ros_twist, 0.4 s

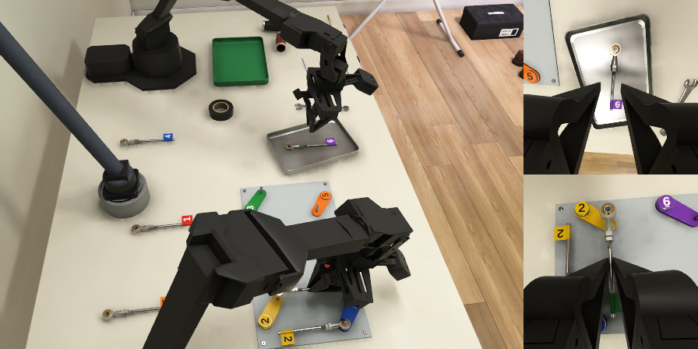R 356 -269 39, -51 0 -86, 0 100 0, 5. L 421 106 81, -12 -2 -99, -1 100 -2, 24. Camera 204 -652 801, 9 65 -75, 99 -12 1

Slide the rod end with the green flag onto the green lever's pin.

right_twist: {linear: {x: 0.000, y: 0.104, z: 0.091}, angular: {x: -0.06, y: -0.14, z: -0.52}}
right_gripper: {position: 0.000}
left_twist: {linear: {x: 0.000, y: 0.000, z: 0.000}, angular: {x: 0.00, y: 0.00, z: 0.00}}
left_gripper: {position: 0.024}
